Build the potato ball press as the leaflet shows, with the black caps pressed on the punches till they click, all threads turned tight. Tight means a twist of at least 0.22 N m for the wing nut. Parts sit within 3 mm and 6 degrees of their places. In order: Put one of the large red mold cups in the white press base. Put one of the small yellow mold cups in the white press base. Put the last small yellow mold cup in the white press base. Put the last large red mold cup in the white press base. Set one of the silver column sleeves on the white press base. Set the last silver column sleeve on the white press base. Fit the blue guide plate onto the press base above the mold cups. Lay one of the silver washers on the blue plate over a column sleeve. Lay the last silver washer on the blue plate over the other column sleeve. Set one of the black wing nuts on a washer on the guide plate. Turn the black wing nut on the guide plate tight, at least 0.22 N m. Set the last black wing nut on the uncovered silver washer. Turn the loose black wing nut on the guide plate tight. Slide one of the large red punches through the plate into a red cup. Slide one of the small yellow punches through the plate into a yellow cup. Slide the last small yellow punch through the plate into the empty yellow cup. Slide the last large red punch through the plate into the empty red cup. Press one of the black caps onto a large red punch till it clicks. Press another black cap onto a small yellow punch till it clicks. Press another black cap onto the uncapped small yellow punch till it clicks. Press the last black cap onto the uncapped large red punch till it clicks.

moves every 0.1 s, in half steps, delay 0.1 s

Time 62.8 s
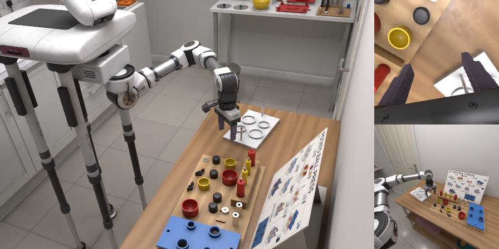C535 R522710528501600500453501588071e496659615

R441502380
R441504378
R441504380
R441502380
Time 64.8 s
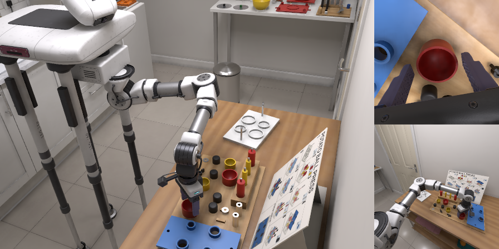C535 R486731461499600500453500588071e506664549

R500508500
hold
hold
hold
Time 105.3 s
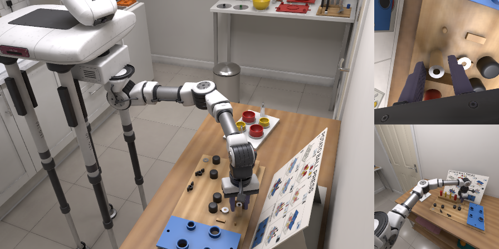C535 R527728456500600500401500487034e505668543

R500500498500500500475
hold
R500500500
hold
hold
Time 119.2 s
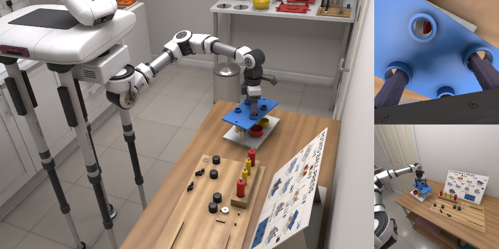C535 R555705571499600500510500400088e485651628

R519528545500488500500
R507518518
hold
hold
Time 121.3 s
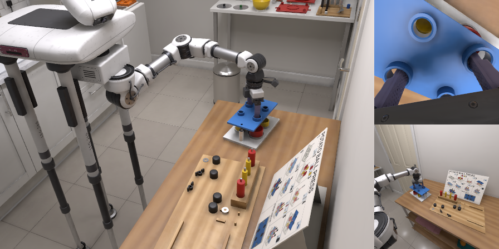C535 R557714577501600499515499401088e484657632

R500474500
R498466500
R500476500
hold
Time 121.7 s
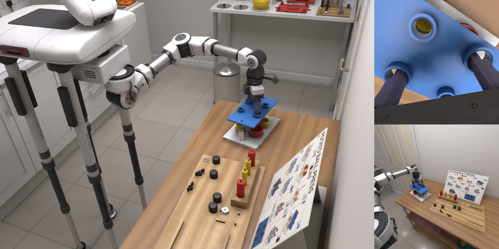C535 R557709577500600499515499401088e483654631

R500498500
hold
R500500500
R500510500
R500522500
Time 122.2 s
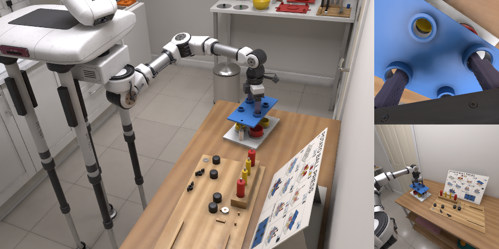C535 R557710577500600499515499401088e484655631

R500522500
R500516500
R498514500
R498516500
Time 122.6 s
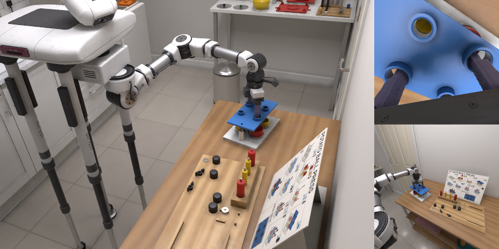C535 R557714577501600499515499401088e484657632

R498514500
hold
hold
R500506498
R502500498
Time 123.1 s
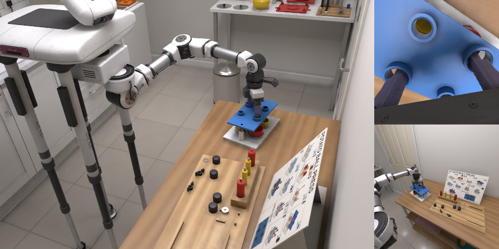C535 R557714577501600499515499401088e484657632

R504498499
R502498502
R499500506
R495500505
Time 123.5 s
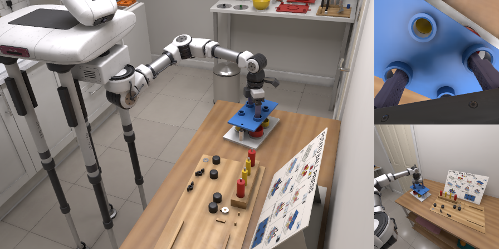C535 R557714577501600499515499401088e484657632

R494500501
R495498497
R497498495
R497498495
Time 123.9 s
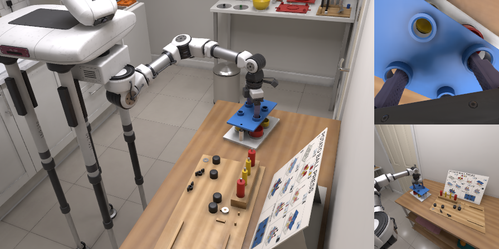C535 R557714577501600499515499401088e483657632

R499498494
R502498492
R504498493
R505498495
R502500498
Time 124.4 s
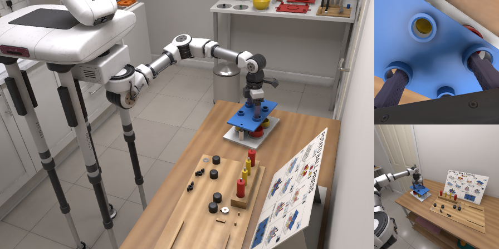C535 R557714577500600500515500401088e484656631

R500502500498500500500
R498506500
R498508498
R498506498
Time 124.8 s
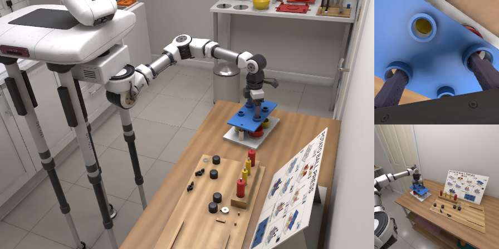C535 R557715577500600499515499401088e484657632

hold
hold
hold
R498506498
R498512498
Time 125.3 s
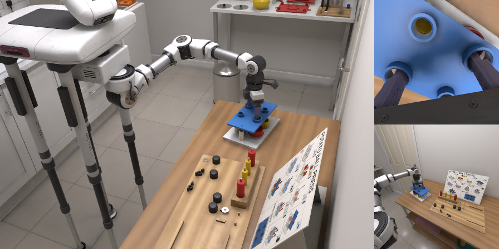C535 R557716577500600499515499401088e484658632

R500510498
R502504498
hold
R504502501
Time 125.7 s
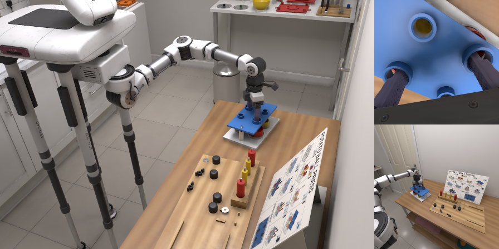C535 R557718577500600499516499401088e484658632

hold
R502502502
R499502504
hold
R498502502
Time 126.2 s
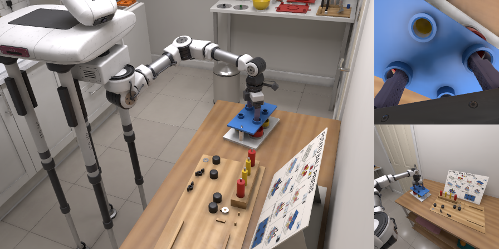C535 R557718578500600499515499401088e484659632

R496498497
R498500498
R502502498
R502506498
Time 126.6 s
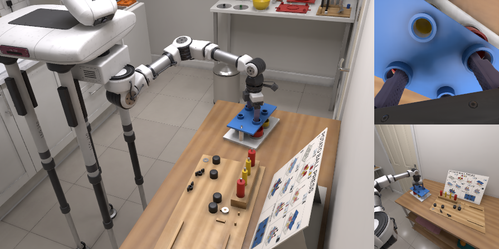C535 R557719577500600499515499401088e484659632

R502506500
R500504500
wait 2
R500502500500500500512
hold
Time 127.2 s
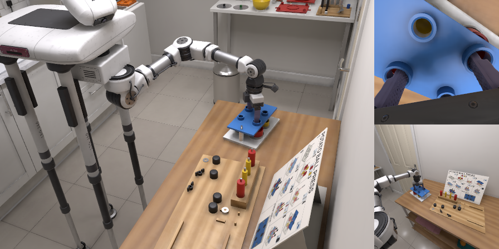C535 R557720577500600499515499401088e484659632

hold
hold
hold
hold
R500490500
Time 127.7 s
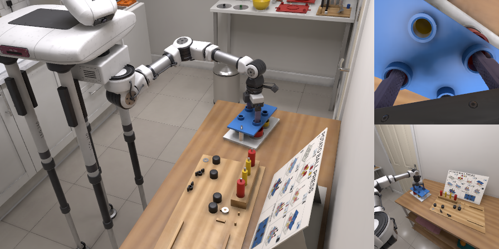C535 R557720577500600499515499401100e484659632

R500470500
R488456489500500500460
R468452469500500500460
R445462448500500500460
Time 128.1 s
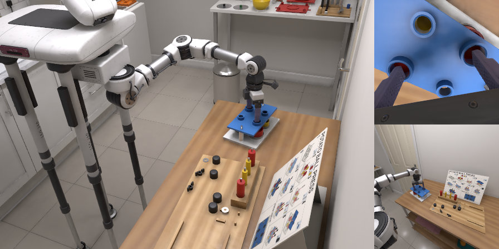C535 R555713575500600499515499401100e483655632

R430474435
R421486427
R418492424500500500460
R418498424500500500464
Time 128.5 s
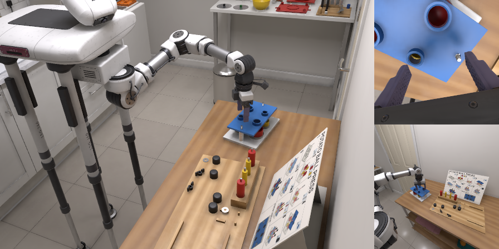C535 R540708561501600499515499401065e481649631

R418504422e514494482
R420510422e526522483
R419516424e531526476
R421526427e531512468
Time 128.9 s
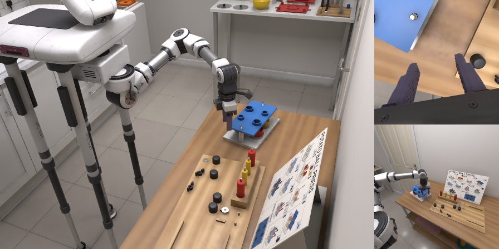C535 R522710544501600499515499401039e486651627

R425538430e533506458
R433556437500500500500
R445578450
R464578466
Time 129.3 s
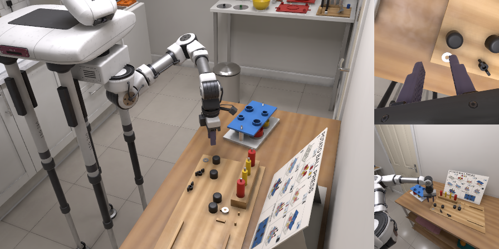C535 R507720530501600500515500401037e493653618

R481564482
R493542494
hold
hold
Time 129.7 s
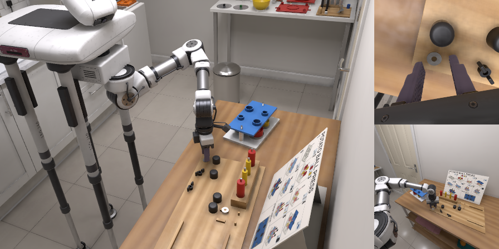C535 R503732526501600500515499401037e496657616

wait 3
R502500500
hold
R502502500
hold
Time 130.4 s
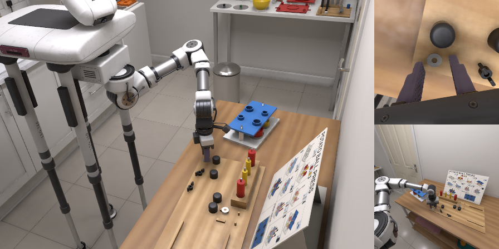C535 R503732526501600499515499401037e496657616

R500500500
R500502500
R497516504
R497528505
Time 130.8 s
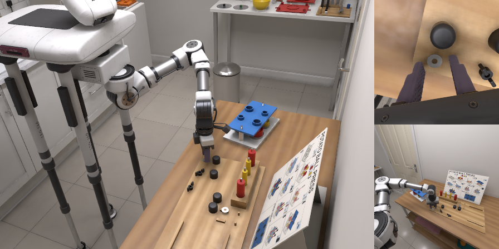C535 R503733527501600499515499401037e496658616

R499522504
hold
R500500500
R500500500500500500481
hold
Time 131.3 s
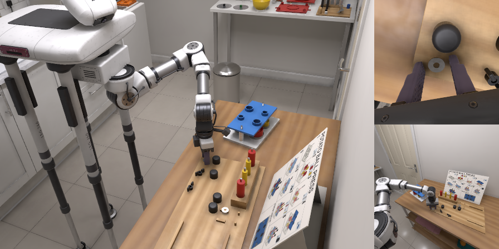C535 R503736527501600499515499401037e496659616

hold
hold
hold
R500500500500500500494
R500488500
